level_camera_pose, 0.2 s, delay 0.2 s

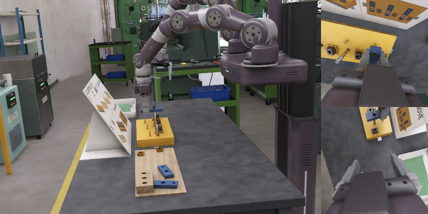R -23 303 1824, -6 87 -48, -100 -6 0, 94. L -91 406 1619, 0 100 0, -8 0 100, 30. Base. Camera 506, -1 24 97, 100 6 0
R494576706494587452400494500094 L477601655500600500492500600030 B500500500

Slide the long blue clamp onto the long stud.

L477604655500600500492500600022
